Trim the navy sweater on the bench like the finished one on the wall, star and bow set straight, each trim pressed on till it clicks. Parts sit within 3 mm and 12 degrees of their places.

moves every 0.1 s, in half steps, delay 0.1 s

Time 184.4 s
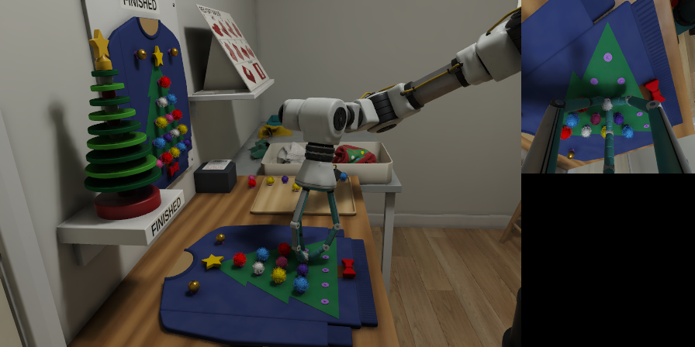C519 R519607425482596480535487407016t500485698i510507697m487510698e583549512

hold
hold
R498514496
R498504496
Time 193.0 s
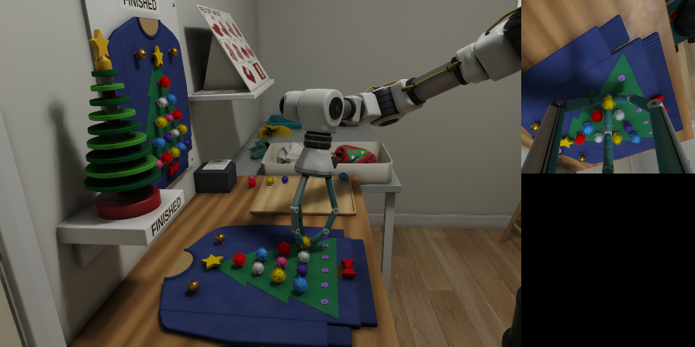C519 R521604438484597480535487407021t500484699i515509699m485509700e589546520

hold
Rt501507498i489495496m511495496
hold
R500506496
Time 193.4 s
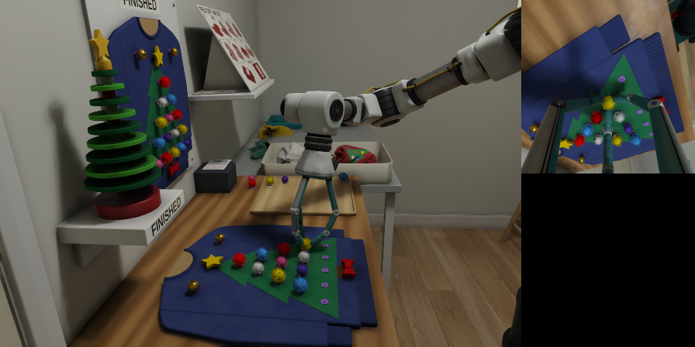C519 R521605438483597480535487407021t500484699i515509699m485508699e589547520

hold
hold
R500512496t501512496i482491494m518493494
R500518498t501516494i478488491m523490492
R502526498i477488491
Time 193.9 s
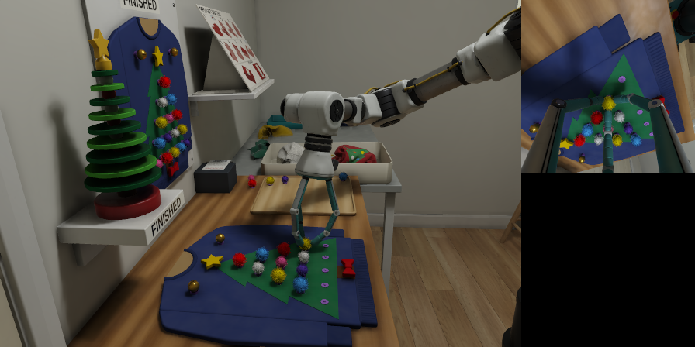C519 R521605438483597480535487407020t500485699i515509699m485509698e589547520

R502532498t501514495i478488491m523489491
Rt500515495i478487492m522487492
R500530496
hold
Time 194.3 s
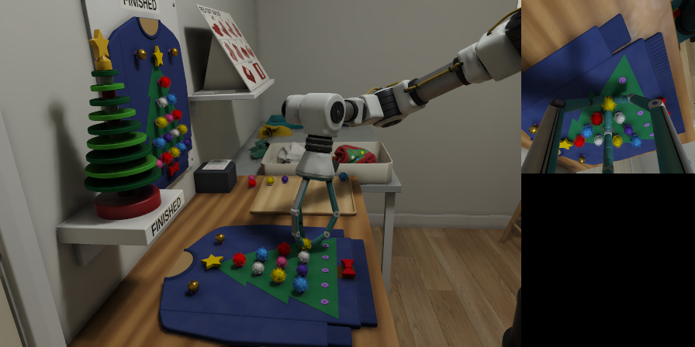C519 R521606438482596479535487407020t500485698i515509698m485509698e590547520

hold
R500516496
R500502496
R500496496
R500490494
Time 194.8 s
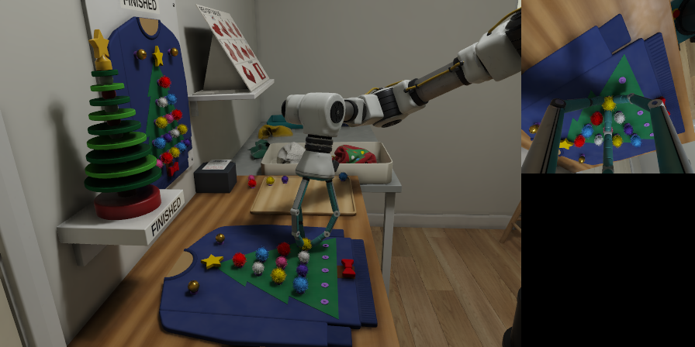C519 R521606438483596480535487407020t500485698i515509698m485508698e590547520

hold
R502492496
hold
hold
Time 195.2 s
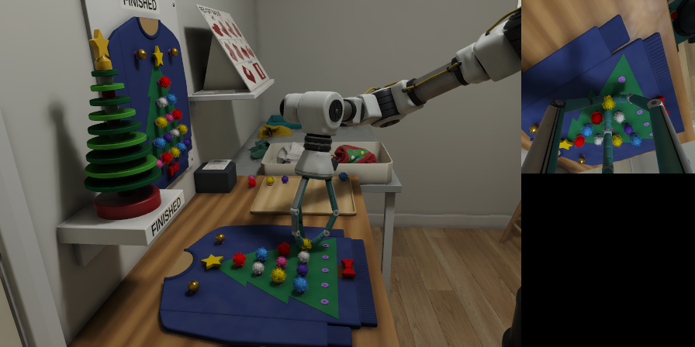C519 R521605438484597480535487407020t500484698i515508699m486508698e589547520

hold
R500492496
R500490496
R500488496
Ri477489490m520489491
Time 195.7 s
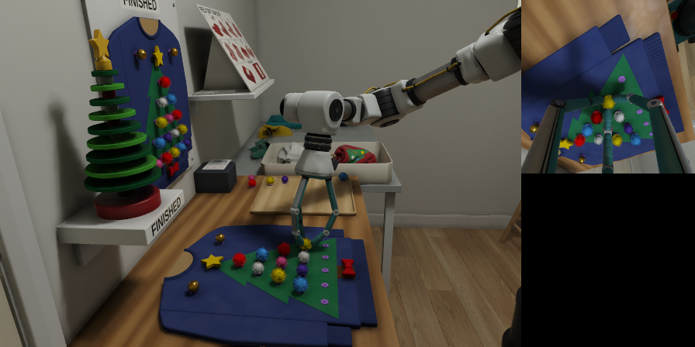C519 R521605438484597480535487407019t500485698i516508699m486507699e589547520

hold
Rt500513496i477491491m516491493
R502500498t500509497i480492492m509494497
Rt500510497i481491493m513493496
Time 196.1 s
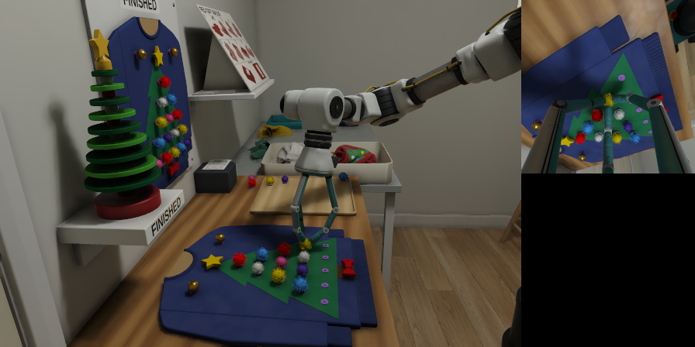C519 R521603438483597480535487407012t500489697i515507699m491505696e589546520

Rt500508497i484492494m511494496
Rt500499500i495498498m502500499
Rt500489502i506504501m491506502
Rt500486503i509506502m488508503
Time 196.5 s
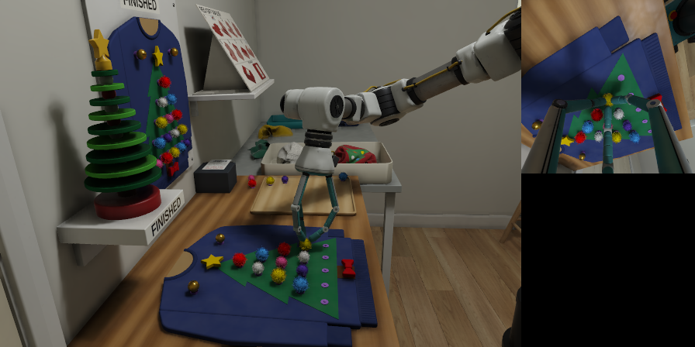C519 R521603438483597480535487407011t500488697i512506697m491505697e589546520

Rt500488503i510507503m487508503
Rt500496501i506504502m495503501
Ri501501500
hold
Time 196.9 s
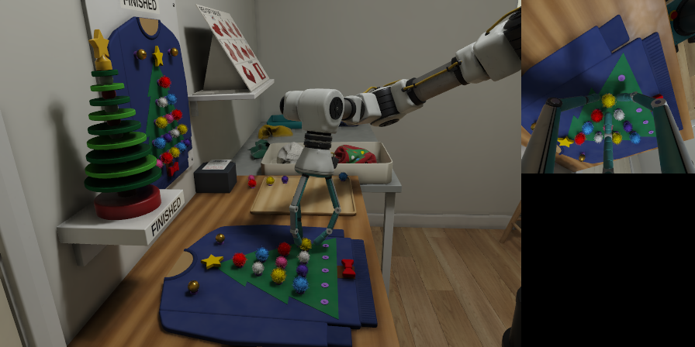C519 R521604438483597480535487407037t500475700i522513700m479513700e589546520

R500488500
R500466506500504500500
R494452528498512502500
R488452563496524502500
R480466597494534504500e549472557
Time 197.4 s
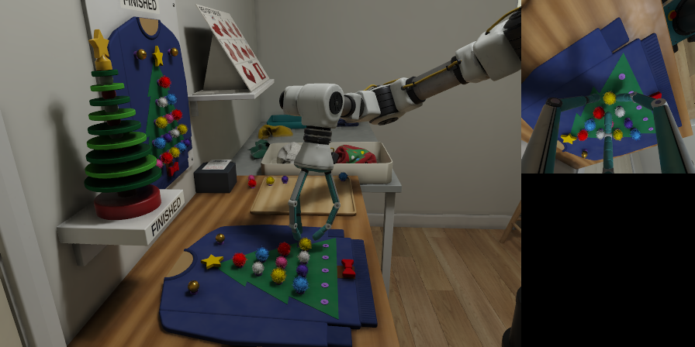C519 R520600439483596480533487407036t500475700i521513699m479513700e589545521

R475478619494540504500
R472490629494544504500
R470494632492546504500
R470498634492546506500
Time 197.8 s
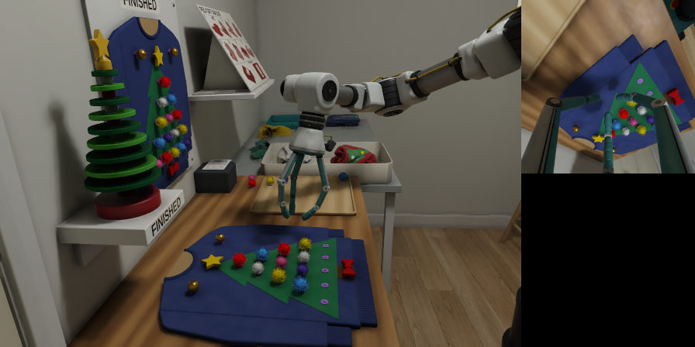C519 R517596454478596481516484403036t500475700i521513699m479513700e597541530

R470496634492548506500
R470498634494548506500
R470498632494548506500
R470498632494546506500
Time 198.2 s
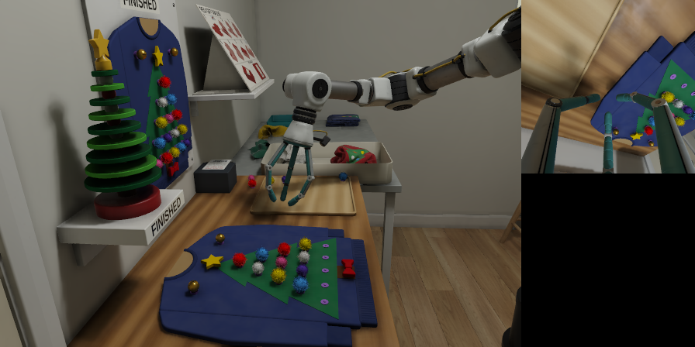C519 R510595479470594483487479403036t500475700i521513699m479513700e607538538

R470498632492546506500
R470496632492546506500
R468498632492548506500
R468496630494546504500
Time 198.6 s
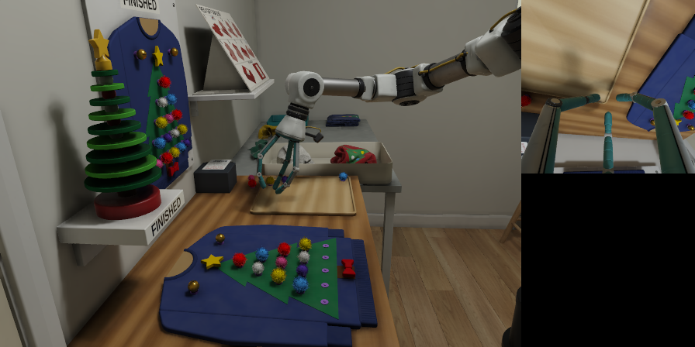C519 R505595502464592488463474411036t500475700i521513699m479513700e614536542

R468496632494546504500
R470498630494546506500
R468498632494548506500
R470498630494548506500
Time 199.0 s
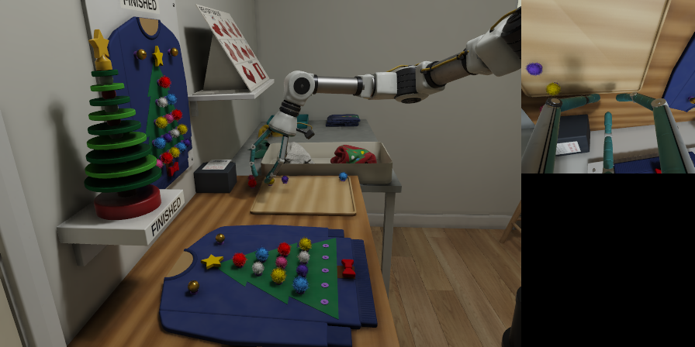C519 R499595524459591494442469425036t500475700i521513699m479513700e616534543

R468496630494548506500
R468500628494546506500
R470508628494546506500
R473522615494540504500
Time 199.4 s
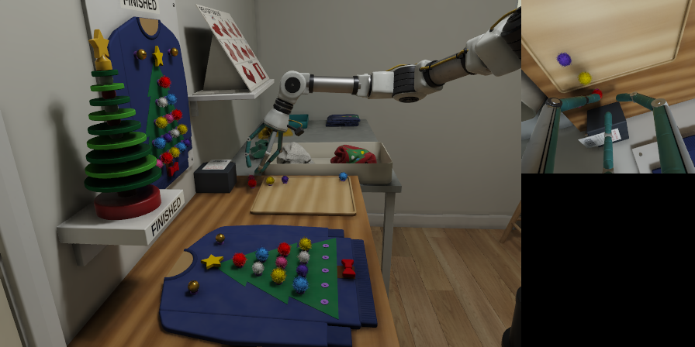C519 R493595547456590501425464444036t500475700i521513699m479513700e614534543

R479536591496534504500
R487548557498522502500
R494548530500514502500
R499536512
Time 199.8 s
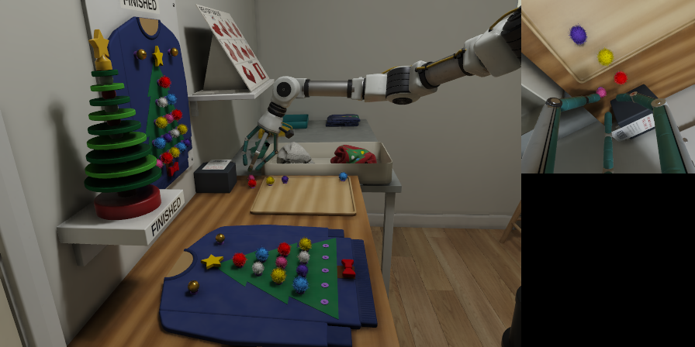C519 R489601564456589506416461461036t500475700i521513699m479513700e609535540

R502520502
hold
hold
R502498496
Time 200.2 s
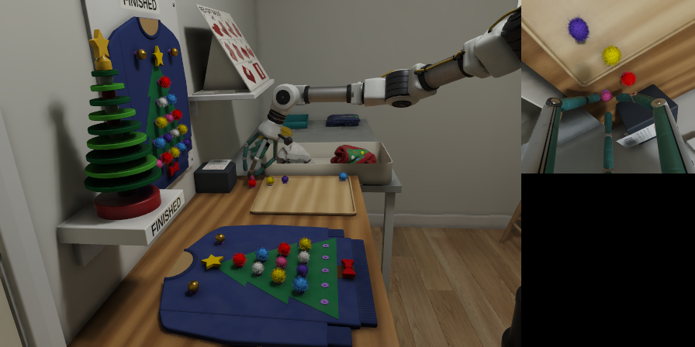C519 R488606566455589508415461464036t500475700i521513699m479513700e608536539

hold
hold
R506500494
R510504493t500503500i498498500m502498500
R510510493t500505499i495497499m505497499
